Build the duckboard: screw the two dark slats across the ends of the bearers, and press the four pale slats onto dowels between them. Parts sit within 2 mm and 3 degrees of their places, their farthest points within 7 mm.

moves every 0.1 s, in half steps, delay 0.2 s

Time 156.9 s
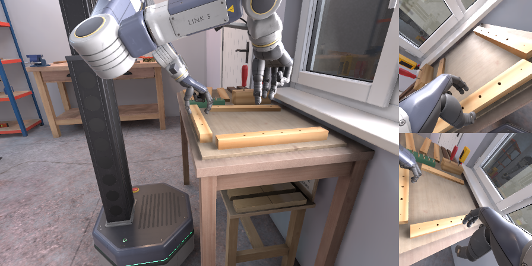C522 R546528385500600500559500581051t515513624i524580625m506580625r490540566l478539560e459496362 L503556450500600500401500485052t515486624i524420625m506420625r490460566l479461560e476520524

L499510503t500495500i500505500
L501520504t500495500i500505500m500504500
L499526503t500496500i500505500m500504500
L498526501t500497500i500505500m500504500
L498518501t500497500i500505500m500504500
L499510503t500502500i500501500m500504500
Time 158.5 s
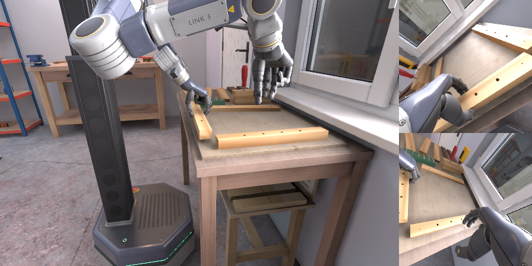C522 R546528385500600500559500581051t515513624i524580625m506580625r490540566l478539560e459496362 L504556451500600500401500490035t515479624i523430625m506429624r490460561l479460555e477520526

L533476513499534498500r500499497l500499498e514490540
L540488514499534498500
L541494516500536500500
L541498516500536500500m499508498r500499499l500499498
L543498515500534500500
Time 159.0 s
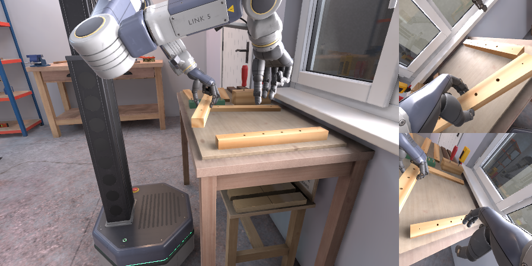C522 R546528385500600500559500581051t515513624i524580625m506580625r490540566l478539560e459496362 L512549454500600500402500521035t515480624i523430625m506429624r490459557l478459553e479518537

L543498515500534500500e515480539
L541498516500534500500r499499499e518478540
L541500518498534501500e517476536
L543498517498534501500e520474533
L543498517499534498500e522470530
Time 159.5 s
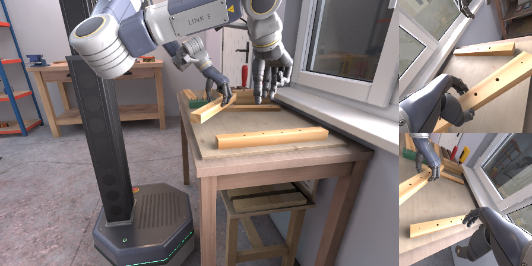C522 R546528385500600500559500581051t515513624i524580625m506580625r490540566l478539560e459496362 L526550458500600500417499555035t515480624i523430625m506429625r490458556l478458551e483512548

L541498516499534498500
L541498516500536500500
L541498518500536500500
L541498518500534500500
L543498515498534501500
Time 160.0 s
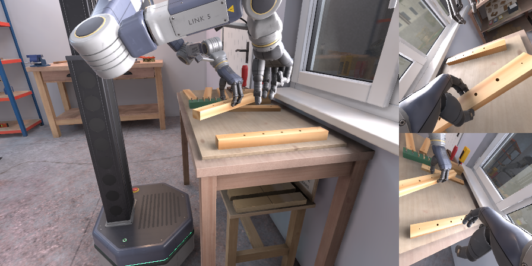C522 R546528385500600500559500581051t515513624i524580625m506580625r490540566l478539560e459496362 L539550462500600501440499580035t515480624i523430625m506429625r490458556l478458551e490503554

L542500514498534501500
L538506515499536498500
L534514515499536498500
L523528510500534500500
L513536506500532500500e514498471
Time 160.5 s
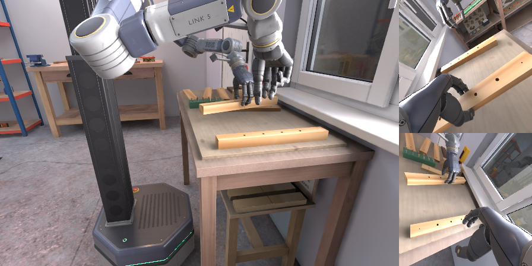C522 R546528385500600500559500581051t515513624i524580625m506580625r490540566l478539560e459496362 L550552466500600500466500594035t515480624i523430625m506429625r490458556l478458551e497497552

L503534503499522498500e506502478
L499526503e499506487
L496514501e500504494
L496504501500500500500
hold
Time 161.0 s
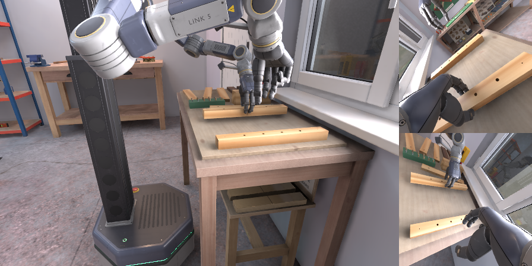C522 R546528385500600500559500581051t515513624i524580625m506580625r490540566l478539560e459496362 L553560466500600500485500599035t515480624i523430625m506429625r490458556l478458551e498498547

hold
L497496503
hold
hold
hold
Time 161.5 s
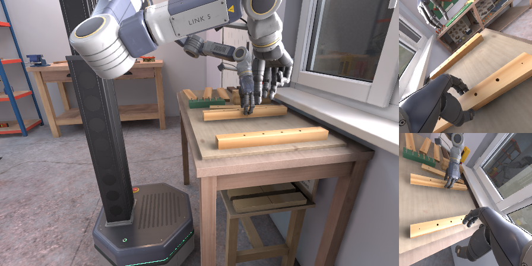C522 R546528385500600500559500581051t515513624i524580625m506580625r490540566l478539560e459496362 L553561467500600500485500599035t515479624i523430625m506429625r490458556l478458551e498498547

hold
hold
hold
L498500501
L497502499497502499500
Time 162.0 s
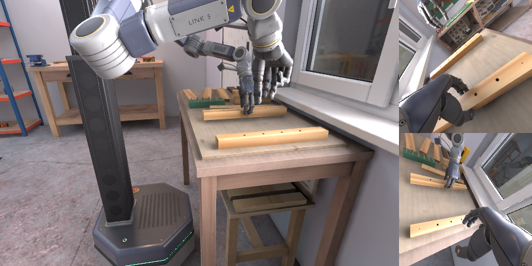C522 R546528385500600500559500581051t515513624i524580625m506580625r490540566l478539560e459496362 L552561467500600500485500599035t515480624i523430625m506429625r490458556l478458551e498498547

L497504499
L498504501500498500500
L498502501
L496502501
hold
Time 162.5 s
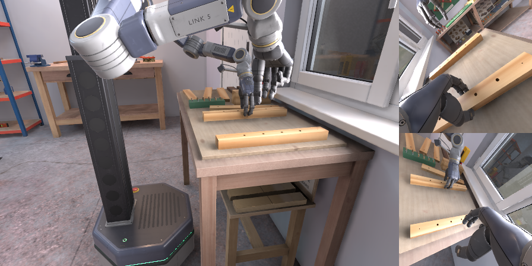C522 R546528385500600500559500581051t515513624i524580625m506580625r490540566l478539560e459496362 L553562466500600499484501599035t515480624i523430625m506429625r490458556l478458551e497499547

hold
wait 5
R498498501 L498500501t501491499i500505499m500504499
R499498498 L498498501t500499500i500501500m500501500
L498480501t500501500i500498500m500498500
L498458505500498500500t500502500i500497500m500497500
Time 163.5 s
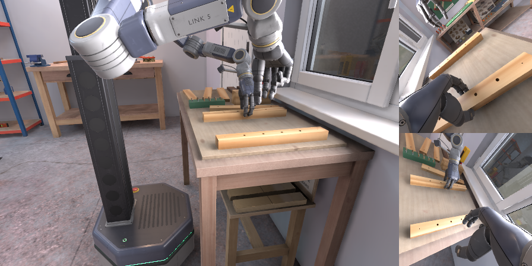C522 R546528385500600500559500581051t515513624i524580625m506580625r490540566l478539560e459496362 L552562466500600499484501599036t515480624i524429625m506429625r490458556l478458551e497499547

L495438519500490500500t500503500i500496500m500496500
L487432537500482500500t500506500i500492500m500493500r500501502l500501501e489482554
L478448565500478500500t500505500m500494500r501503503l501503503e472490571
L474466588500478500500r500501506l501502505
L471478595500476500500r500501504
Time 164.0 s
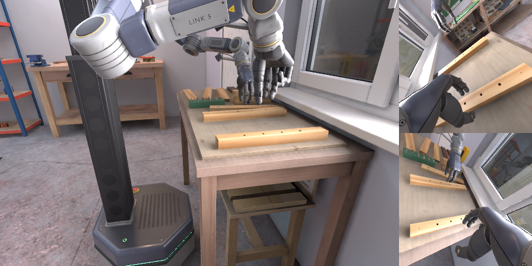C522 R546528385500600500559500581051t515513624i524580625m506580625r490540566l478539560e459496362 L550548474501600500473501596050t514486624i524421625m506422625r490459558l478460552e494496559

L471480595500476500500r500500503l500500502
L471480595501476502500r500500502l500499503e434504561
L471478595501476502500r500500502e434498556
L472478597501478502500r500500502e429500549
L472480597501478502500r500500502l500500501e426502542
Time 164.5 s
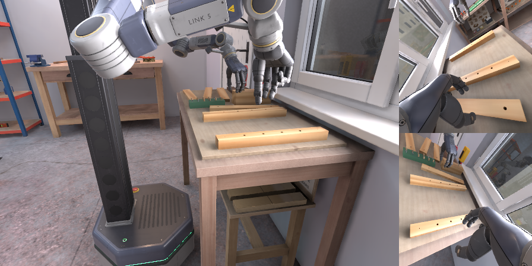C522 R546528385500600500559500581051t515513624i524580625m506580625r490540566l478539560e459496362 L543542501501600500451501587052t515487624i524420625m506420625r490460563l478460558e475498578

L471480595500476500500r500500502e426500536
L471480595500476500500l500501501e426496531
L472480597501476502500r500500501
L472480597501476502500
L473480595500476500500l501500501
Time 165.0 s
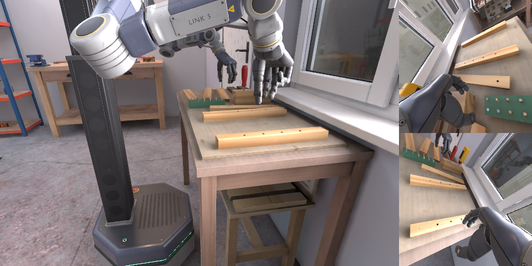C522 R546527385500600500559500581051t515513624i524580625m506580625r490540566l478539560e459496362 L535536531501600500431501572052t515487624i524420625m506420625r490460566l478461559e454498588

L473478595500476500500e437488514
L473478595501476502500
L471480595501476502500
L474482592500478500500
L475482585500480500500
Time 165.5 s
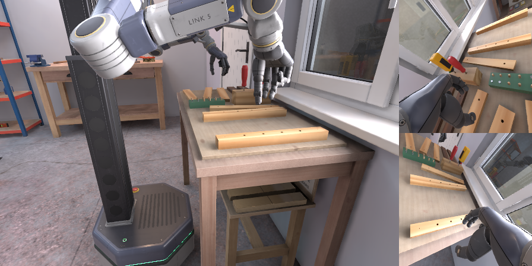C522 R546527385500600500559500581051t515513624i524580625m506580625r490540566l478539560e460496362 L529531555500600500417501556052t515487624i524420625m506420625r490460566l479461560e435496591

L480486564503484501500e472486505
L487490544503488501500e483486505
L494494522e492494501
Le498498501
L497500499500500500500
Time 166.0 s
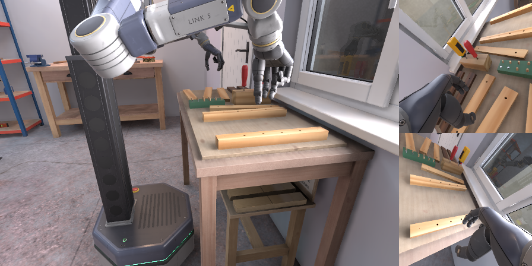C522 R546527385500600500559500581051t515513624i524580625m506580625r490540566l478539560e460496362 L525528571500600500410500544052t515487624i524420625m506420625r490460566l479461560e428494591

hold
B500501500
B500507500
B500520500
B500534500
B501545500
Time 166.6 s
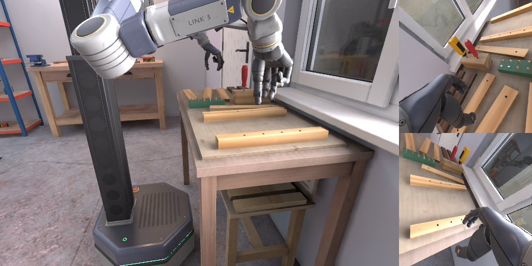C522 R546528387500600501559500581051t515513624i524580625m506580625r490540566l478539560e459496366 L524527573500600501410500544052t515487624i524420625m506420625r490460566l479461560e427494595

B501553500
B500558500
B500559500
B500556501
B500550501
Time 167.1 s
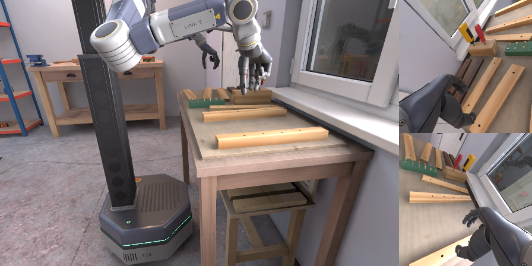C522 R541527418500600500559500581051t515513624i524580625m506580625r490540566l478539560e455496395 L520528604500600500410500544052t515487624i524420625m506420625r490460566l479461560e423494624

B500541500
B501530500
B501516500
hold
hold
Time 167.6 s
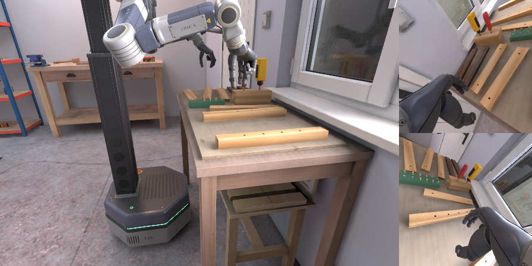C522 R538527439500600499559501581051t515513624i524580625m506580625r490540566l478539560e452496415 L517528625500600500410500544052t515487624i524420625m506420625r490460566l479461560e420494644

hold
hold
hold
hold
hold
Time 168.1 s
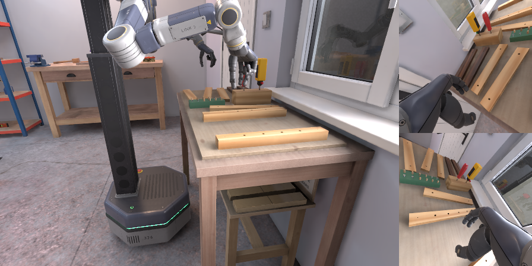C522 R538527438500600500559500581051t515513624i524580625m506580625r490540566l478539560e452496415 L517528623500600500410500544052t515487624i524420625m506420625r490460566l479461560e420494643

hold
hold
R495496521t500496500i500504500m500504500
R496492549
R496488577
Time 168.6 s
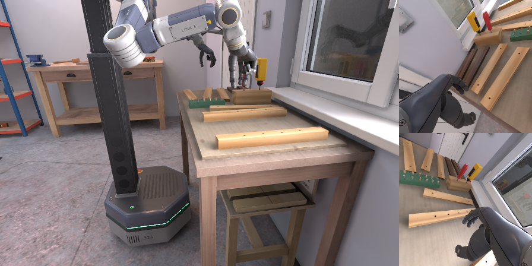C522 R538527441500600500559500581055t515512624i524582625m506582625r490540566l478539560e452497415 L517528623500600500410500544052t515487624i524420625m506420625r490460566l479461560e420494644

R495484597e516506507
R492484604e522504506
R492484604e531506507
R492484604e540504510
R494484605e548502513
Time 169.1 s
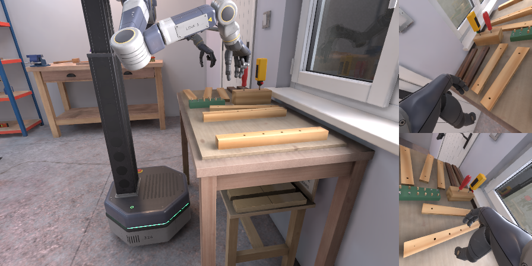C522 R537523468500600500559500581059t514510624i524584625m506584625r490540566l478539560e457499417 L517528624500600500410500544052t515487624i524420625m506420625r490460566l479461560e420494644

R494486605e556500517
R496488605e564498520
R499492606e570498526
R501496607e574496535
R505500606500502500500e577496543
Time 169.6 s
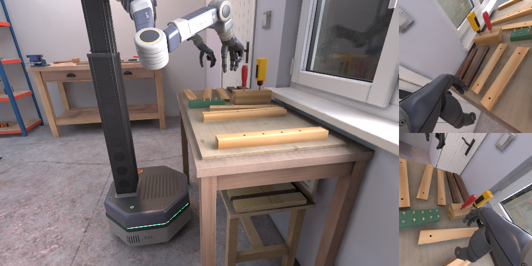C522 R537520498500600500559500581059t514510624i524584625m506584625r490540566l478539560e474498422 L517528624500600500410500544052t515487624i524420625m506420625r490460566l479461560e420494644

R506504603500506500500e574498552
R509508604502516499500e570502563
R512514603502524499500e565504573
R516520601502528499500e560504582
R520524600501530497500e554504588
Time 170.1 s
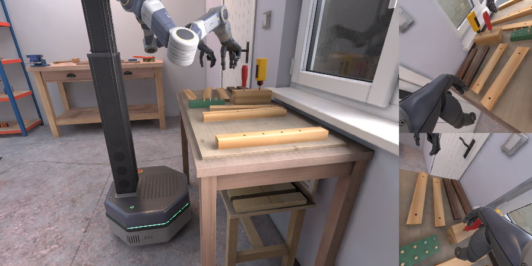C522 R540522525499600499567501574059t514510624i524584625m506584625r490540566l478539560e495498438 L517528624500600500410500544052t515487624i524420625m506420625r490460566l479461560e420494643

R523530596501530497500e547504591
R526536593500530500500e537502595
R531540589500530500500e529498596
R534546586502530499500e523496596
R537548584501530497500e515494597
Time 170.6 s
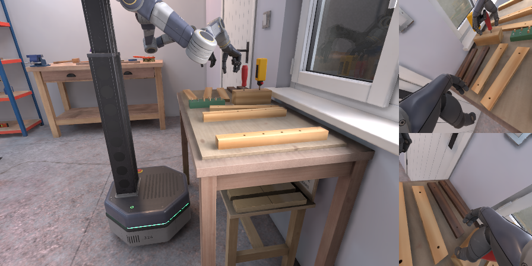C522 R548531552499600499585501552059t514510624i524584625m506584625r490540566l478539560e508498464 L517528624500600500410500544052t515487624i524420625m506420625r490460566l479461560e420494643

R537548582501530497500e509490604
R537548582502532499500e502482609
R538552580500530500500e493478614
R533558567499528498500e483480610
R524564551501526497500e474482598
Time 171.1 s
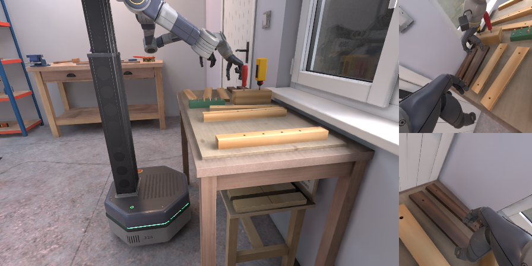C522 R559547579499600499597501524059t514510624i524584625m506584625r490540566l478539560e510494493 L517528624500600500410500544052t515487624i524420625m506420625r490460566l479461560e420494643

R515556526502520499500e472490571
R506544504502512499500e480500538
R502526495502506499500e491502516
Re496502506
hold
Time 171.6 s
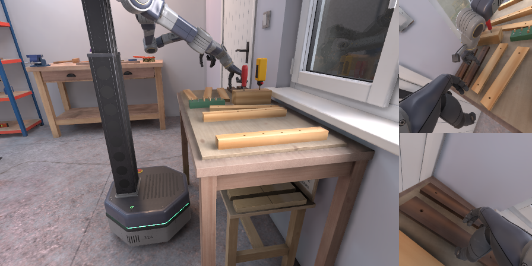C522 R562559584500600500599500511059t514510624i524584625m506584625r490540566l478539560e505492509 L517528624500600500410500544052t515487624i524420625m506420625r490460566l479461560e420494643

hold
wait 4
R499498496
R500498494
hold
hold
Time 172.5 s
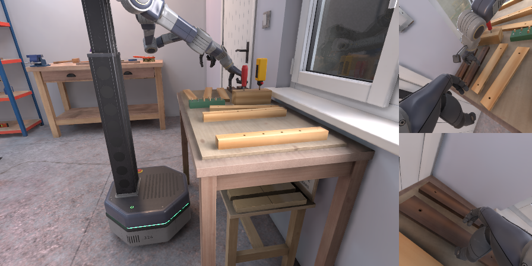C522 R562559584500600500599500511059t514510624i524584625m506584625r490540566l478539560e505492509 L517528624500600500410500544052t515487624i524420625m506420625r490460566l479461560e420494643

hold
R499510496t501506500i500495500m500495500
R500520496
R499524496t500506500i500495500m500495500
R499522496t500504500i500495500m500495500
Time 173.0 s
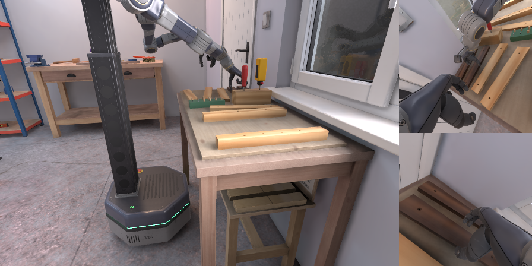C522 R563562583500600500599500511050t515515624i524580625m506580625r490540566l478539560e504493509 L517528624500600500410500544052t515487624i524420625m506420625r490460566l479461560e420494643

R499516496499502498500t500504500i500495500m500495500
R499508498t500499500i500495500m500496500
R497504499500500500500t500502500i500499500m500499500
Rt501510499i500497500m500497499r500500499l500500498
Rt501519497i499494499m500494498r500500497l501500497
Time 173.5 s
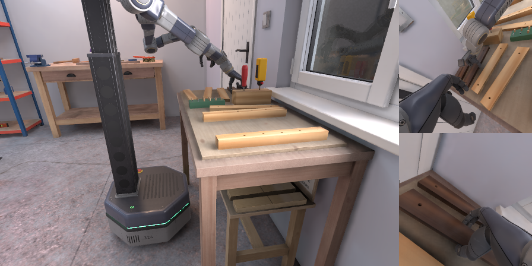C522 R563566584500600500599500510046t515515624i524575625m506576625r490540566l478539560e502493512 L517528624500600500410500544052t515487624i524420625m506420625r490460566l479461560e420494643

R499496496t502520497i499492499m500493498
R499484496t501520496i499490498m500491498r500500497l501501497
R499468496m500490498r500500497
R499438498l500500498
R499410496r500500497l500500498
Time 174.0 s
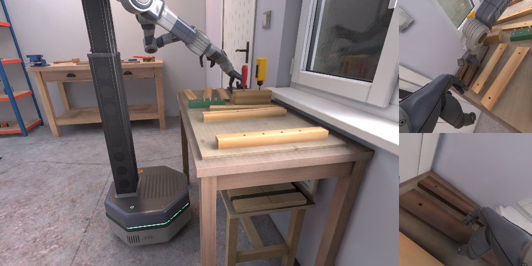C522 R563561583500600500599500510043t515518624i524575625m506576625r490540561l479540555e503493510 L517528624500600500410500544052t515487624i524420625m506420625r490460566l479461560e420494643

R500394494e530472478
R501392491r500501497l500501498e529466480
R501392487500498500500e527466481
R502392482l500501498e525466482
R505392474t502519496r499501498e523466482
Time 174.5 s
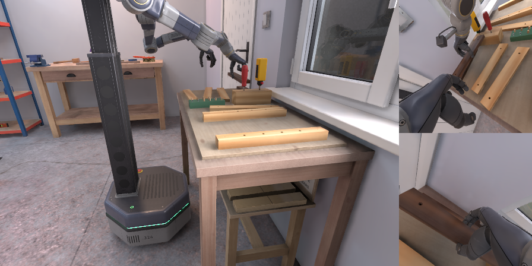C522 R563533581500600500599500511043t515518624i524575625m506575625r490541558l479541553e511486503 L517528624500600500410500544052t515487624i524420625m506420625r490460566l479461560e420494643

R505394470e522464480
R506398461e523462476
R510402453r500502499e521464472
R512408444e518470465
R515414434501498502500e518472459
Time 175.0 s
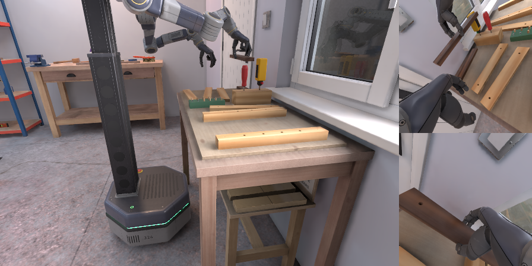C522 R566505571500600500599500511043t515517624i524575625m506575625r490543556l478541551e517477496 L517528624500600500410500544052t515487624i524420625m506420625r490460566l479461560e420494643

R517424424e517474450
R518434415e514480443
R520448408e509488436
R522458403e505494436
R522470399e499500427
